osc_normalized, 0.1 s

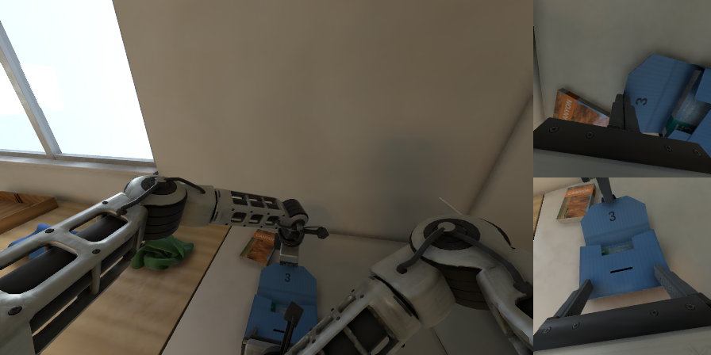R 355 32 49, 68 1 -73, 2 -100 0, 108. L 553 34 60, 20 0 -98, -98 -1 -20, 0. Base. Camera 130 18 534, 89 18 -41, 20 -98 0

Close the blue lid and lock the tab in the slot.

[0.000, 0.000, 0.000, 0.000, 0.000, 0.000, -0.97, 0.016, -0.001, -0.068, -0.001, -0.007, 0.000, 0.99, 0.000, 0.000, 0.000]
